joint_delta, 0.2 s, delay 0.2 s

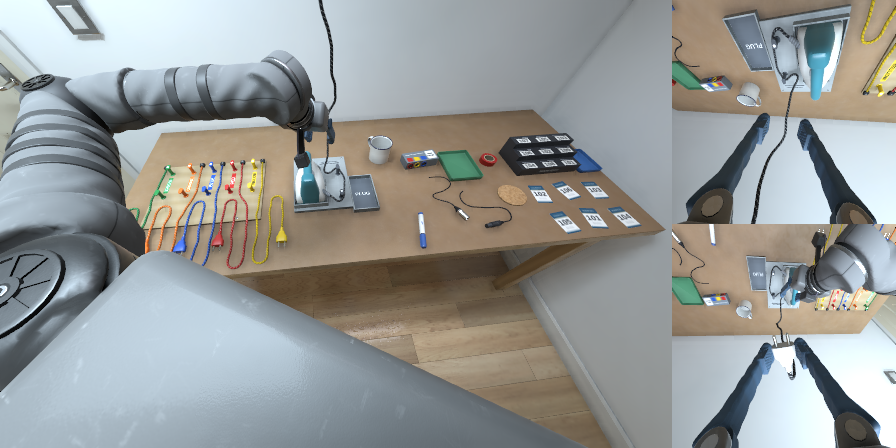R joints 121 -12 -66 52 133 -121 70, 521 200 1358, 33 29 -90, -66 75 0, 33. L joints 90 62 -84 131 85 -102 113, 548 275 1055, 65 9 -75, -19 98 -5, 45. Camera 85 28 1415, 51 22 -83, 40 -92 0

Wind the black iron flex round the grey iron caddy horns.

R500500500499500499500467 L478654569556441720170500
